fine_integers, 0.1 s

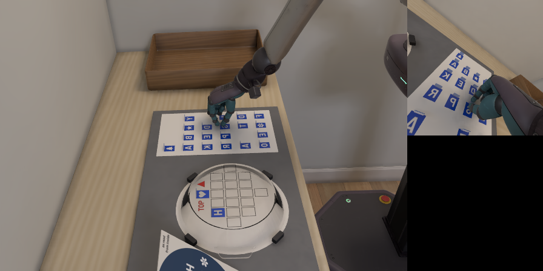R 620 5 30, 7 -1 -100, 99 -10 7, 0, tips 15 38 124, 16 55 126, 6 44 74, -10 40 66, -22 39 60. Base. Camera 636 947 750, 3 -77 -63, -100 0 -4
62032,532,3011,22904,20746,677,0,1528,3850,12437,1611,5537,12568,608,4361,7430,-1003,3993,6612,-2163,3900,5991,0,0,0

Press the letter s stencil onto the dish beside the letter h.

62049,548,3025,22904,20745,676,0,1528,4250,12436,1711,5037,12568,646,4400,7429,-1009,4032,6549,-2144,3899,5993,0,-8,0
